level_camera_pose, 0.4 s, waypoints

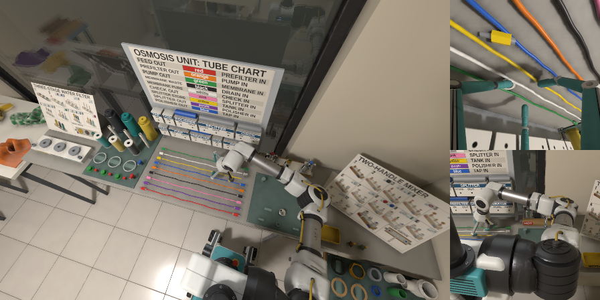R -48 970 455, -27 90 34, -96 -30 1, 59, tips 0 -36 183, 31 18 184, -31 18 183. Base. Camera 974, 0 86 51, 100 0 0
R488743364473590534404470501059t500500500i500500500m500500500 B500500500

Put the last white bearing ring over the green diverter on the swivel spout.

R487742356473590534404470501059i500499499m500501500
